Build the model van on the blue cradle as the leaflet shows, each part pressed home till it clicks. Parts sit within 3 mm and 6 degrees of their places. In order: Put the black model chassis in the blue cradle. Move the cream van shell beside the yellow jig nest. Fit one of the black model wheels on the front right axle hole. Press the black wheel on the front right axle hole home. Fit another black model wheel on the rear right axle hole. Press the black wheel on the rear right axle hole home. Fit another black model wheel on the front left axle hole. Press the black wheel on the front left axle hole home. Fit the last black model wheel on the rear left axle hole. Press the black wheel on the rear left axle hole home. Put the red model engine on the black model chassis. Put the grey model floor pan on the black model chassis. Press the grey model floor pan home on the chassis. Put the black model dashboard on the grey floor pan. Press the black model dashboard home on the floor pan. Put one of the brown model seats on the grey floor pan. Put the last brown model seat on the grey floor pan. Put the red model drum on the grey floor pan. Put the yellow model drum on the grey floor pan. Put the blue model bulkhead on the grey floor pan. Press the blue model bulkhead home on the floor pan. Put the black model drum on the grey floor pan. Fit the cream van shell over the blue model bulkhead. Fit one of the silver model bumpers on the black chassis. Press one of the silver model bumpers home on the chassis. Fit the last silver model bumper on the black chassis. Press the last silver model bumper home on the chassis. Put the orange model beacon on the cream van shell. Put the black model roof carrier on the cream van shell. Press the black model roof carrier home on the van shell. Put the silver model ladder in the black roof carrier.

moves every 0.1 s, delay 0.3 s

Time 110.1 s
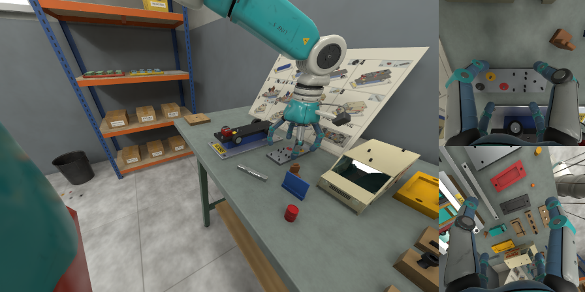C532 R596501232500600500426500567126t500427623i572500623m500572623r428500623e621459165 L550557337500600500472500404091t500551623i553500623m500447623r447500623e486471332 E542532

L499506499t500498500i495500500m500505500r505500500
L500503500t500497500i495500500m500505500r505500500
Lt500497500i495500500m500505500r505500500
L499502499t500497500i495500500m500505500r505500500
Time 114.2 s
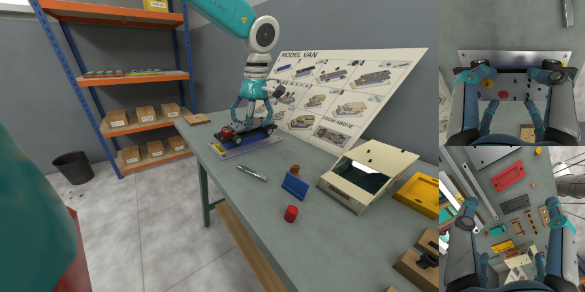C532 R596502232500600500426500567126t500427623i572500623m500572623r428500623e621459165 L523546356500600501472501404067t500540622i540500622m500459622r460500622e460460342 E542532

L499502500
L499502499
L500502499
hold
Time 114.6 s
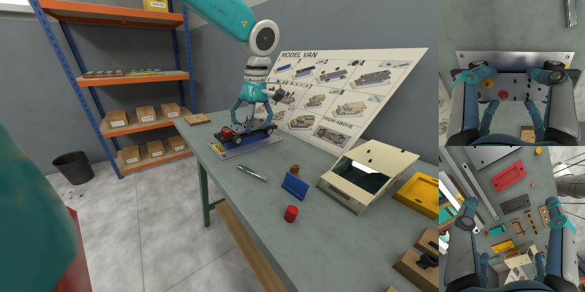C532 R596502232500600500426500567126t500427623i572500623m500572623r428500623e621459165 L523548355500600501472501404067t500540622i540500622m500459622r460500622e461461342 E542532

hold
L499502499
L499505499
L499508499
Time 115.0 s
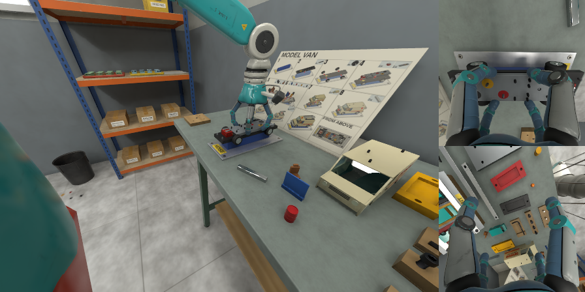C532 R596502232500600500426500567126t500427623i572500623m500572623r428500623e621459165 L523549355500600501472501404067t500540622i540500622m500459622r460500622e461461342 E542532

L499511499499500501500
L499514499
L499516499
L499517499
hold
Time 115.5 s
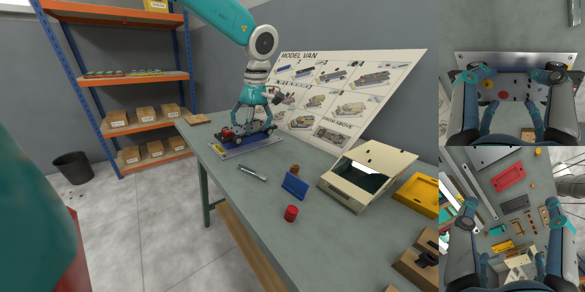C532 R596502232500600500426500567126t500427623i572500623m500572623r428500623e622459166 L523550356500600501472501404067t500540622i540500622m500459622r459500622e461462343 E542532

hold
L499508500t500482495i473500492m500527492r527500492
L499500500t500501500i499500500m500501500r501500500
L499498499t500501500i501500500m500499500r499500500
Lt500502500i501500500m500498500r498500500
